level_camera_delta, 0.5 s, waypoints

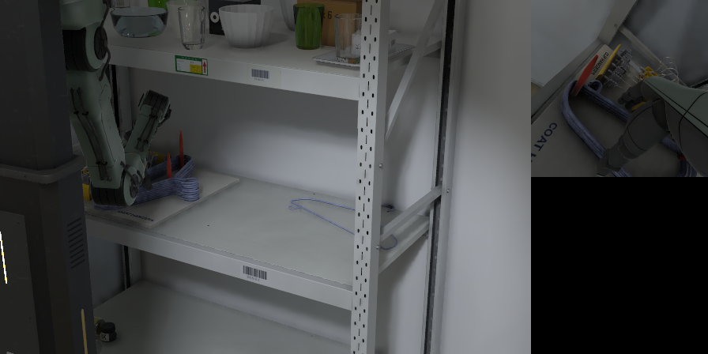R -386 837 2246, 11 99 0, -78 8 62, 112, tips 20 -10 148, 31 122 150, 8 122 150, -13 49 78. Base. Camera 901, 0 35 94, 100 1 0

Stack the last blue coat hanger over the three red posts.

R500488500500500500499t500500500i500500500m500500500r500500501 B500500500
